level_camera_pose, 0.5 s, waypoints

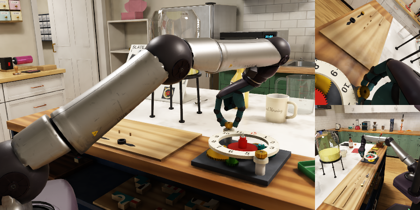R 202 281 863, 0 100 0, -83 0 56, 19, tips 15 28 124, 24 63 125, 7 61 125, -10 43 56, -22 42 50. Base. Camera 359, -1 25 97, 100 3 0
R551570466500600500417500556019t500500500i500500500m500500500r500500500l500500500 B500500500

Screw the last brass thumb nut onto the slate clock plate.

R551571466500600500453500588004t501513497i499494499m499493498r500499500
